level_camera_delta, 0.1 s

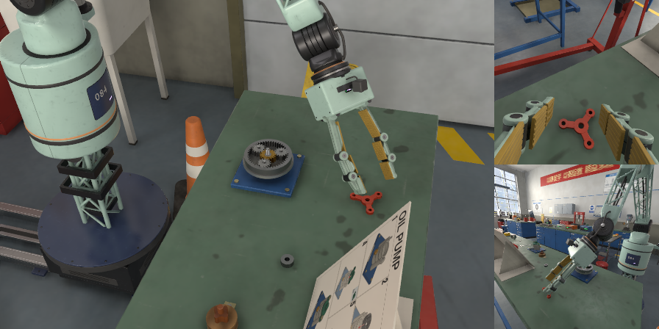R 239 883 945, 35 74 -57, -85 0 -52, 76. Camera 952, -3 66 75, 100 5 0

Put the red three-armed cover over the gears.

R500522500500500500492
